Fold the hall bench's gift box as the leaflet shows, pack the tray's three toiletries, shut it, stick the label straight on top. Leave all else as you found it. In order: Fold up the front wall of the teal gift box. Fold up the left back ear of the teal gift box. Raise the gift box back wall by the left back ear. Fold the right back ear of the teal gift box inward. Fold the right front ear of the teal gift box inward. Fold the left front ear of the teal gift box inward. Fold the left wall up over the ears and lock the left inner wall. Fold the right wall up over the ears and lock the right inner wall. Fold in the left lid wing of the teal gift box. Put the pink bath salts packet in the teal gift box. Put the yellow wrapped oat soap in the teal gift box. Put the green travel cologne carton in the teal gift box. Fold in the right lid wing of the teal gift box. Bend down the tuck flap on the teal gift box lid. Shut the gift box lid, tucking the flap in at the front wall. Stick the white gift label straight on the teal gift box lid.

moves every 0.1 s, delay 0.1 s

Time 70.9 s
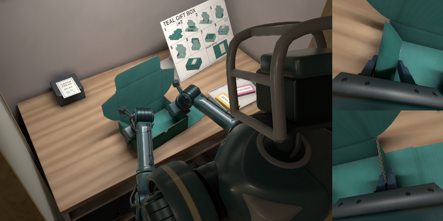C547 R507747480469587538577500564003e579705408 L468744443477592532576497564054e489709353

L494504495499500499460
L493501495499500500460
L495500496499500500500
L498501498
hold
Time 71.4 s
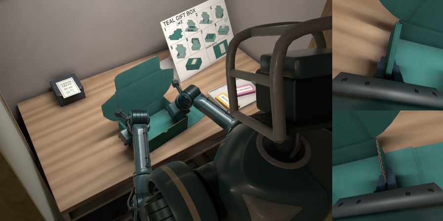C547 R506747479468587537577501564003e579705408 L466745440478593529576498565015e488710352

L502501502500501499500
hold
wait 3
R503508499499501500509 L501497502504501504509
R503504499 L501495501507501509500
R503503500 L500495501510501512500
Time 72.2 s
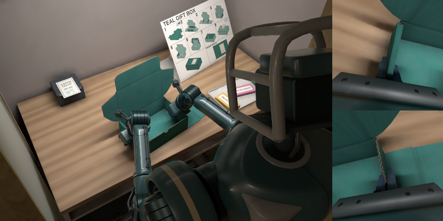C547 R507747479468587537577501564003e580705408 L465745440475592530576500565010e488710351

R502503500 L500498499509501511500
L499505499506501508509
L498512501
L499517500502500504500
L500522498
